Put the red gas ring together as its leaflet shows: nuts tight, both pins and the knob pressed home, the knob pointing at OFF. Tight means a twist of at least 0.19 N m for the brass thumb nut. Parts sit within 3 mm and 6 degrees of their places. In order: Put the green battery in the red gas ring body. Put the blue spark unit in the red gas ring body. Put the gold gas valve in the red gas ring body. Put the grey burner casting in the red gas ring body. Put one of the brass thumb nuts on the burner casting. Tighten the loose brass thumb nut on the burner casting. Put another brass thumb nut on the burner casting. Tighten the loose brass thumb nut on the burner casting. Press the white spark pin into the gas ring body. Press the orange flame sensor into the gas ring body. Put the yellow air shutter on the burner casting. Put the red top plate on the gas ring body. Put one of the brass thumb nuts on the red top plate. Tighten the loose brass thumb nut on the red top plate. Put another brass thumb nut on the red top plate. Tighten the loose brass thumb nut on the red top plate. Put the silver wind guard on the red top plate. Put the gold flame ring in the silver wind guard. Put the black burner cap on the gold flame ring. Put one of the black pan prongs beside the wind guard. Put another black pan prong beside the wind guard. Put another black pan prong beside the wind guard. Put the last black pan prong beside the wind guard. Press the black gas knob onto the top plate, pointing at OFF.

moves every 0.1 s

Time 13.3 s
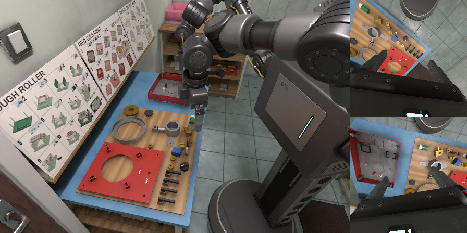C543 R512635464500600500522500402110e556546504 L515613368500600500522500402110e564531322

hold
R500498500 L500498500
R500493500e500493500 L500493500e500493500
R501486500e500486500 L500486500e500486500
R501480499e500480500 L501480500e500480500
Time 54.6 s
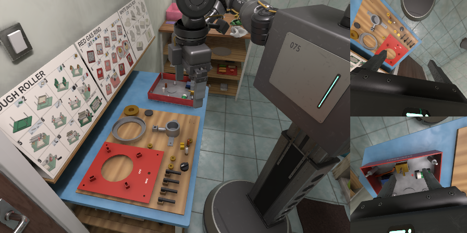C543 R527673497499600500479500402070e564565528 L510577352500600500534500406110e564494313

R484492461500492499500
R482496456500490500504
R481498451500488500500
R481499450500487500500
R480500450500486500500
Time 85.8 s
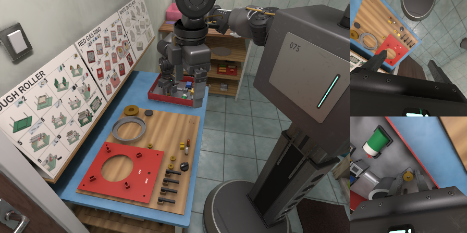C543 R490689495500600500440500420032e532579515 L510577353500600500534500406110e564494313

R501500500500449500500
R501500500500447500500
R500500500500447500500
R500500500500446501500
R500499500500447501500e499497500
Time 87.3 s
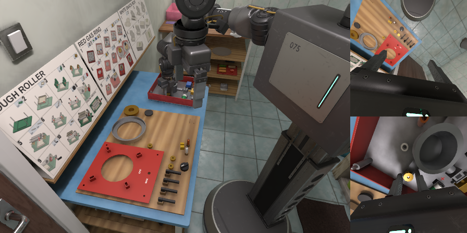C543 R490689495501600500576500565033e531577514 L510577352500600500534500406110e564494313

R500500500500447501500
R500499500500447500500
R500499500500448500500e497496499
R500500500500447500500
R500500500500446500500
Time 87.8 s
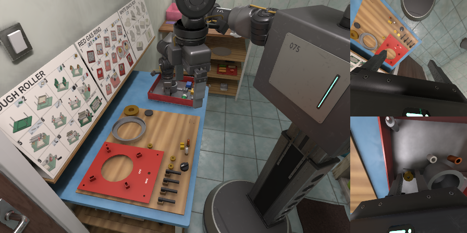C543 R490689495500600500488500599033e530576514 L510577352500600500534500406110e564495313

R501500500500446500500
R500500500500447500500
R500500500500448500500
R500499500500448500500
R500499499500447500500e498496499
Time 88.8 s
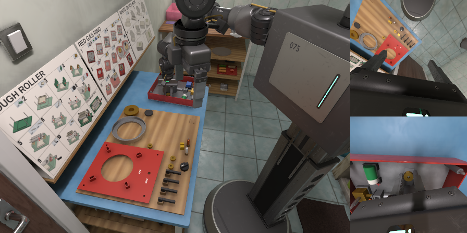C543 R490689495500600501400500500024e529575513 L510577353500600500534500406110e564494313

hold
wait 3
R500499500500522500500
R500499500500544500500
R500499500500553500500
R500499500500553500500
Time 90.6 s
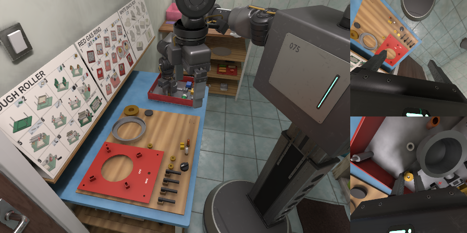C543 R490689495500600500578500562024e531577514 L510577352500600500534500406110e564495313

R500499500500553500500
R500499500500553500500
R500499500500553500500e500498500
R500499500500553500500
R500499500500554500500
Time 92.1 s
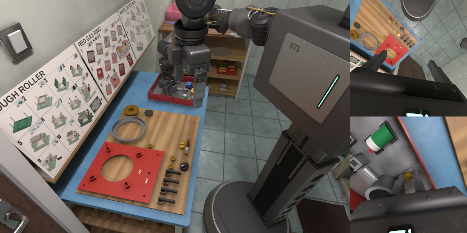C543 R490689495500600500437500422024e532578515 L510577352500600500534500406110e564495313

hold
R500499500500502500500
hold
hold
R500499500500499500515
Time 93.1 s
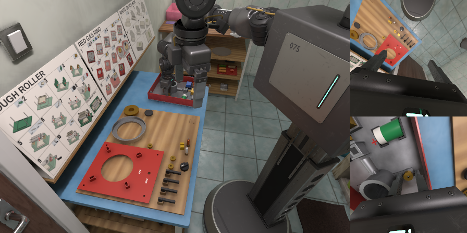C543 R490689495499600500473500404033e532578515 L510577352500600500534500406110e564495313

R500500500500446500500
R500500500500447500500
R500500500501448500500
R500500500501447500500
R500500499500446500500
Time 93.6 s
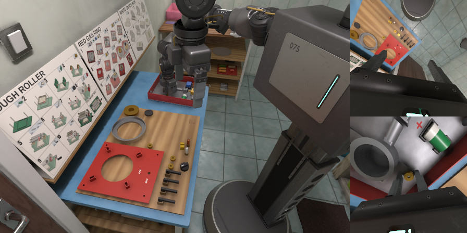C543 R490689495499600500565500424033e532578515 L510577353500600500534500406110e564495313

R501499500500446500500e497497499
R501499500500447500500
R500499499500447500500
R500500500500447500500
R500500500500447500500
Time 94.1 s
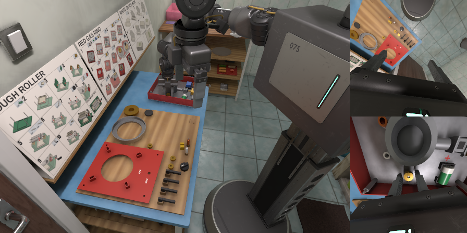C543 R490689495500600500599500512033e531577514 L510577352500600500534500406110e564495313

R500500500500447500500
R500500499500446500500
R500499499500447500500
R500499500500446500500
R500500500500447500500e498496499
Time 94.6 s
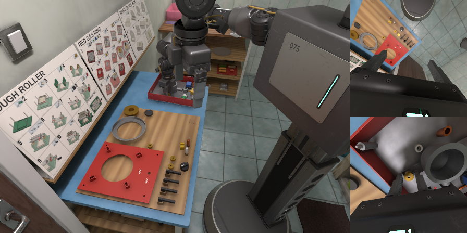C543 R490689495501600500545500589033e531577514 L510577352500600500534500406110e564495313

R501500500500447500500
R500500499500447501500
R501500500500447500500
R501500500500446500500
R500499500500447500500
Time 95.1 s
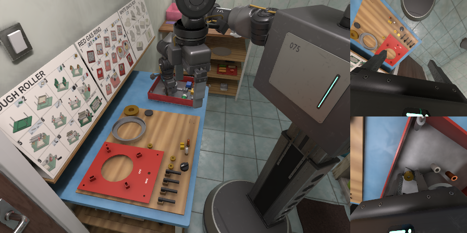C543 R490689495500600500451500587033e530576514 L510577352500600500534500406110e564495313

R500500500500447500500
R500500500500447500500e498496499
R500500500500447500500
R499499500500451500467
R500500500500469500500
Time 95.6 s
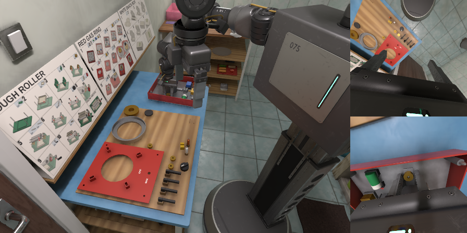C543 R490689495500600500400500510032e529575513 L510577352500600500534500406110e564494313

hold
hold
hold
hold
hold
R500500500500522500500
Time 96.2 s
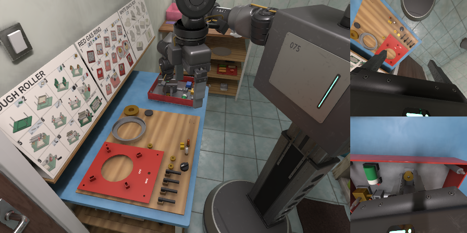C543 R490689495500600500400500503024e529575513 L510577352500600500534500406110e564494313

R500500500500544500500
R500500500500553500500
R500500500500553500500
R500500500500552500500
R500500500500553500500e500499500
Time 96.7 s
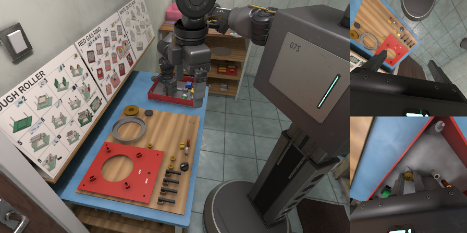C543 R490689495500600500445500584024e530576514 L510577352500600500534500406110e564494313

R500500500500554500500
R500499500500553500500
R500499500500553500500
R500499500500553500500
R500499500500554500500
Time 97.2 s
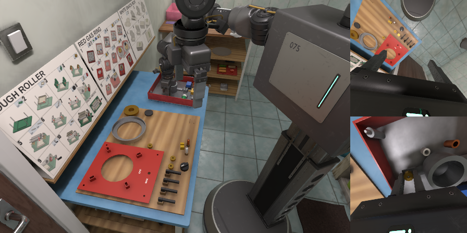C543 R490689495500600500540500592024e531577514 L510577353500600500534500406110e564494313

R500499500500553500500
R500499500500553500500
R500499500500554500500e499499500
R500499500500554500500
R500499500500554500500
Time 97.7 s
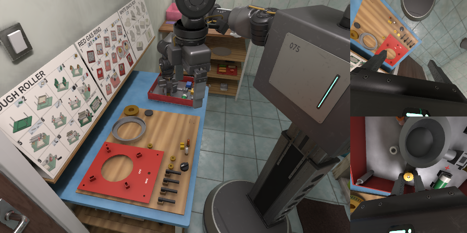C543 R490689495500600500598500518024e531577514 L510577352500600500534500406110e564495313

R500499500500553500500
R500499500500553500500
R500499500500553500500
R500499500500553500500
R500499500500553500500
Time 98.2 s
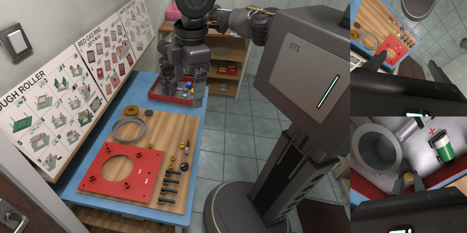C543 R490689495500600500570500429024e532578515 L510577353500600500534500406110e564495313

R500499500500554500500
R500499500500554500500e500498500
R500499500500553500500
R500499500500553500500
R500499500500554500500
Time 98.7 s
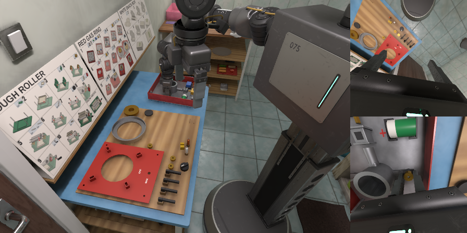C543 R490689495500600500479500402024e532578515 L510577353500600500534500406110e564494313

R500499500500553500500
R500499500500550500500
R500499500500531500500
hold
R500499500500502500500
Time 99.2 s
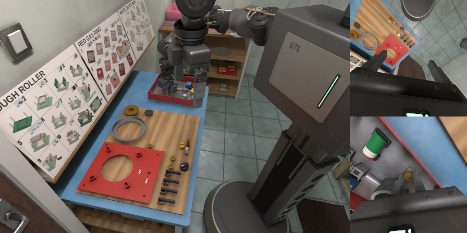C543 R490689495500600500429500429024e532579515 L510577352500600500534500406110e564494313

hold
hold
R500499500500499500515
R500499500500495500509
R500499500500478500500
R500499500500459500500
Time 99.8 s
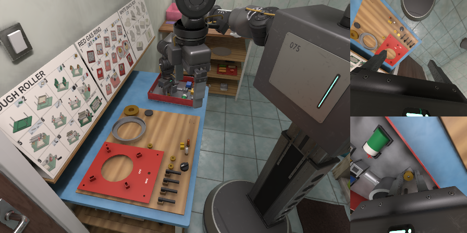C543 R490689495500600500439500421033e532579515 L510577352500600500534500406110e564494313

R501500499500449500500e497497499
R501500499500447500500
R499499499500446500500
R501500501500447500500
R500500500500448500500
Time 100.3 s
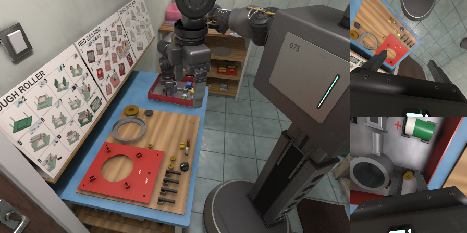C543 R490689495500600500530500405033e532578515 L510577352500600500534500406110e564494313

R501500500500446500500
R500499499500446500500
R500499500500446500500
R500500500500448500500
R500500500500447500500e498497499
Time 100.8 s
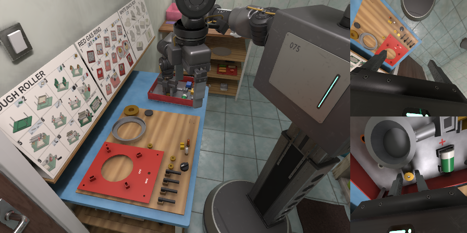C543 R490689495500600499596500472033e532578515 L510577352500600500534500406110e564494313

R500500500500446501500
R500499499500446501500
R501500500501447500500
R500500500500447500500
R500500500500447500500
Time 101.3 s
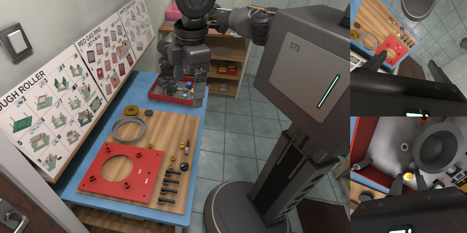C543 R490689495500600500576500565033e531577514 L510577352500600500534500406110e564494313

R500499500500447500500e497496499
R500499499500447500500
R500499499500447500500
R501500500500447500500
R500500500500446500500
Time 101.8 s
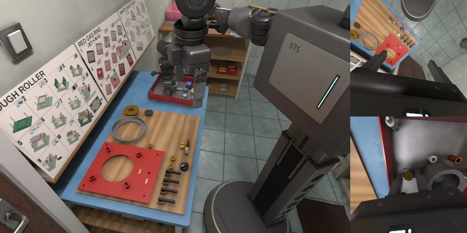C543 R490689495501600500489500599033e530576514 L510577352500600500534500406110e564495313

R500500500500446500500
R500500500500448500500
R500500500500447500500
R500500500500447500500e498496499
R501499500500447500500
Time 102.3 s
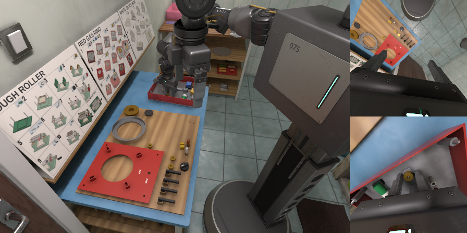C543 R490689495500600501411500546033e530576513 L510577352500600500534500406110e564495313

R500499499500450500467
R500500500500469500500
hold
hold
hold
hold
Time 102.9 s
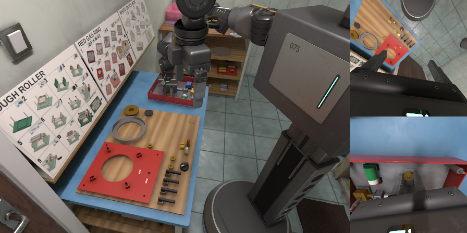C543 R490689495500600501400500501024e529575513 L510577352500600500534500406110e564495313

hold
R500500500500523500500
R500500500500546500500
R500500500500556500500
R500500500500555500500
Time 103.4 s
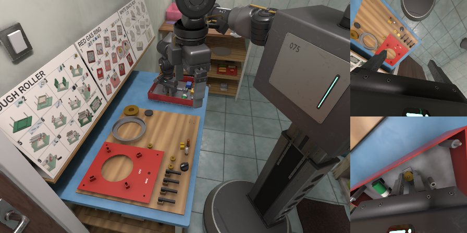C543 R490689495500600500420500560024e530576514 L510577352500600500534500406110e564495313

R500500500500556500500
R500500500500557500500e500499500
R500500500500556500500
R500500500500555500500
R500499500500556500500
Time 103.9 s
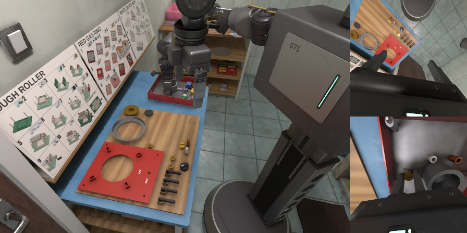C543 R490689495500600500510500600024e530576514 L510577352500600500534500406110e564495313

R500499500500557500500
R500499500500557500500
R500499500500556500500
R500499500500556500500
R500499500500555500500e500500500
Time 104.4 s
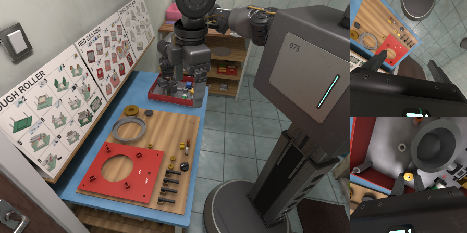C543 R490689495500600499591500542024e531577514 L510577352500600500534500406110e564495313

R500499500500556500500
R500499500500556500500
R500499500500556500500
R500499500500556500500
R500499500500556500500
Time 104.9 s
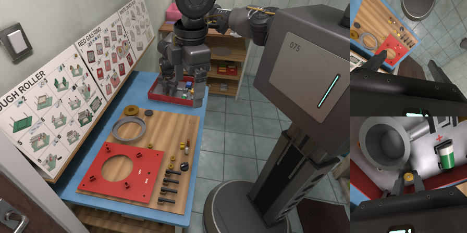C543 R490689495500600500583500444024e532578515 L510577353500600500534500406110e564494313

R500499500500553500500e497499499
R500499500500533500500
R499499499500513500500
hold
hold
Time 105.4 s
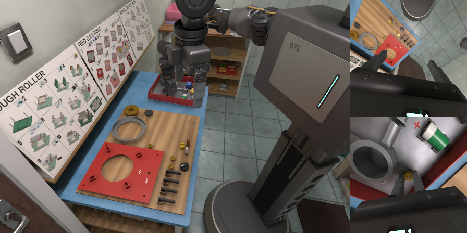C543 R490689495500600500553500415022e531578514 L510577353500600500534500406110e564494313

R500499500500511500500
R500499500500524500500
R500499500500531500500
R500499500500530500500
R500499500500519500500
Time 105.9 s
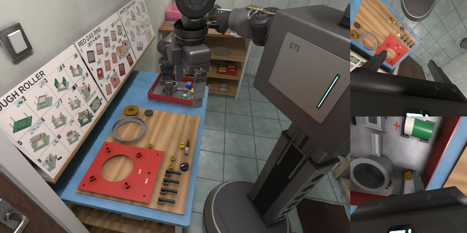C543 R490689495500600500515500401022e532578515 L510577353500600500534500406110e564494313

hold
hold
R501499500500502500515
R501499500500502500511
hold
hold
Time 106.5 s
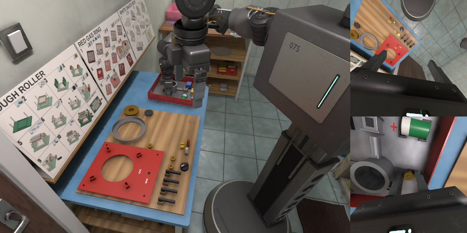C543 R490689495500600500512500401033e532578515 L509577352500600500534500406110e564494313

hold
hold
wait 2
R500500499
R500501499
hold
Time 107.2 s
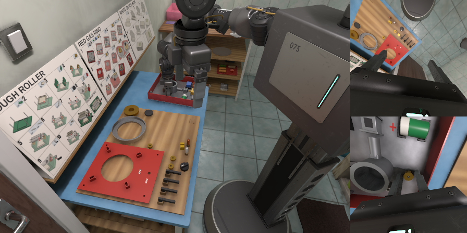C543 R490689495500600500511500401033e532578515 L510577352500600500534500406110e564494313

hold
hold
R500491500
R500481500500499500500
R500475498500497500500
R499474493500494500500
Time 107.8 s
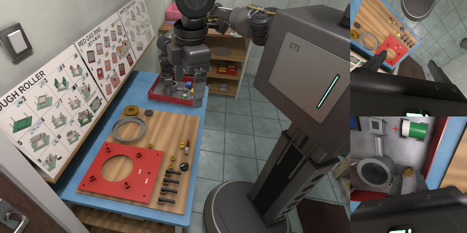C543 R490683495500600500513500401033e534575516 L510577353500600500534500406110e564495313

R498476487501487500500
R496481480500480500500
R494486473500473500500
R493489469500468500500
R493493466500464500500
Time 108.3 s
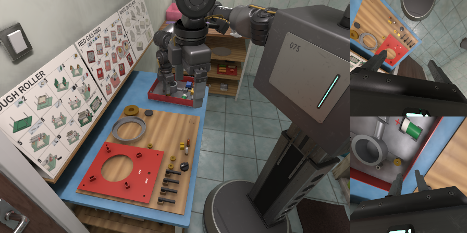C543 R488673484499600500551500414033e531574515 L510577353500600500534500406110e564495313

R493496464500459499503
R493498464501456499500e476501483
R493499466500456500500
R493500467500455500500
R494500468500455500500
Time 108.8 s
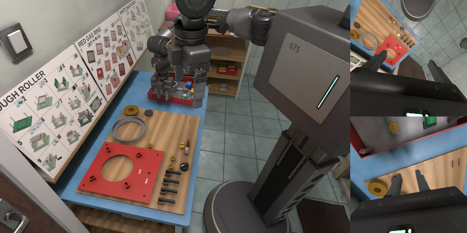C543 R484672465500600500597500477036e520576506 L510577352500600500534500406110e564495313

R494500468500455500500
R494500469500454500500
R494500469500454500500
R494499470500454500500
R495500470500454500500e482500478
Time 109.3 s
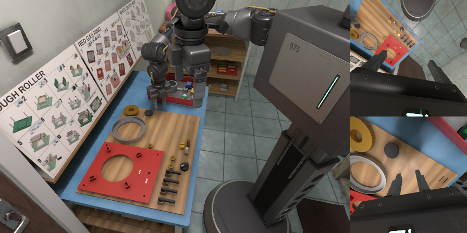C543 R481672449500600500582500557036e510578495 L510577352500600500534500406110e564495313

R495500470500454500500e482498477
R494499470500454500500e483498477
R494500470500454500500e483499475
R494500469500455500500
R493499468500455500500
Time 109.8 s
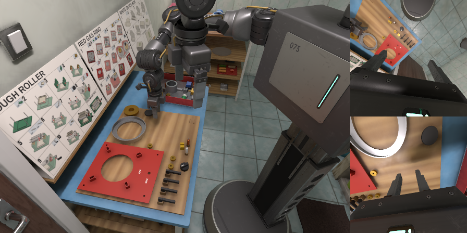C543 R478672433500600500511500599036e500577482 L510577352500600500534500406110e564495313

R493499467500454500500
R494500467500455500500
R493501465499455500500
R493502463499456500500e486496465
R493504465500461500500
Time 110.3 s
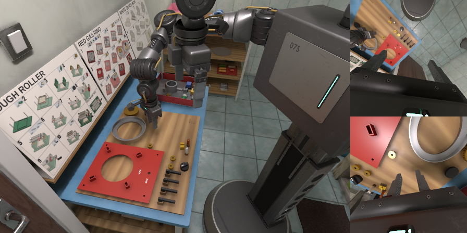C543 R474673414500600500433500575036e493577465 L510577353500600500534500406110e564495313

R494507468500466500500
R495511471500471500500
R496515476500475500500
R497519484500483501500
R498521491499490501500
